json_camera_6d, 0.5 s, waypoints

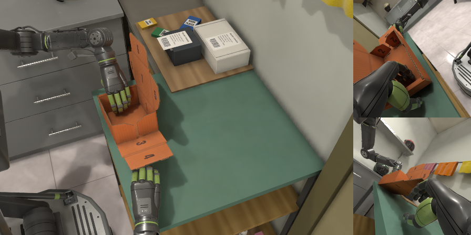R -102 178 1053, -6 -29 96, -5 -96 -29, 41, tips 15 19 124, 21 75 125, 4 75 125, -12 76 122, -27 78 109. L -211 -46 1262, 5 71 70, -36 -64 67, 49, tips 16 -14 124, 21 -79 125, 4 -78 125, -12 -76 122, -27 -79 110. Base. Camera 1728, -1 -64 -77
{"right": {"position": [-0.102, 0.178, 1.053], "rotation": [-0.997, 0.069, -0.040, -0.055, -0.956, -0.290], "gripper": 0.041, "thumb": [0.015, 0.019, 0.124], "index": [0.021, 0.075, 0.125], "middle": [0.004, 0.075, 0.125], "ring": [-0.012, 0.076, 0.122], "little": [-0.027, 0.078, 0.109]}, "left": {"position": [-0.211, -0.046, 1.262], "rotation": [-0.931, 0.289, -0.223, -0.361, -0.644, 0.674], "gripper": 0.049, "thumb": [0.016, -0.014, 0.124], "index": [0.021, -0.079, 0.125], "middle": [0.004, -0.078, 0.125], "ring": [-0.012, -0.076, 0.122], "little": [-0.027, -0.079, 0.110]}, "base": [0.000, 0.000, 0.000]}

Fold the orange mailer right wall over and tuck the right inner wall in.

{"right": {"position": [-0.103, 0.177, 1.054], "rotation": [-0.996, 0.073, -0.043, -0.057, -0.953, -0.299], "gripper": 0.041, "thumb": [0.015, 0.019, 0.124], "index": [0.021, 0.075, 0.125], "middle": [0.004, 0.075, 0.125], "ring": [-0.013, 0.076, 0.122], "little": [-0.027, 0.078, 0.109]}, "left": {"position": [-0.208, -0.041, 1.256], "rotation": [-0.931, 0.287, -0.225, -0.364, -0.693, 0.622], "gripper": 0.050, "thumb": [0.016, -0.013, 0.124], "index": [0.021, -0.079, 0.125], "middle": [0.004, -0.079, 0.125], "ring": [-0.012, -0.080, 0.122], "little": [-0.028, -0.082, 0.109]}, "base": [0.000, 0.000, 0.000]}
